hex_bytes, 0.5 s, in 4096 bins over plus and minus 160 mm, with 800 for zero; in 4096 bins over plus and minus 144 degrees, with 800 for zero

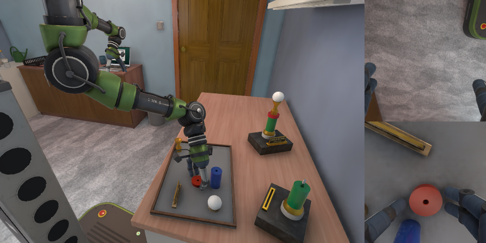R 45 507 464, 0 100 0, -33 0 94, 51, tips 0 -35 145, 12 34 147, -12 34 147. L -427 313 1174, 0 100 0, -44 0 -90, 126, tips 0 75 145, 12 -74 147, -12 -74 147. Base. Camera 535, -1 50 86, 100 2 0

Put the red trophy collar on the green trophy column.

80180280C800800800ABD80083D8008007C27FF8007C27FF800800800800800800000800800800800800800800800800800800800
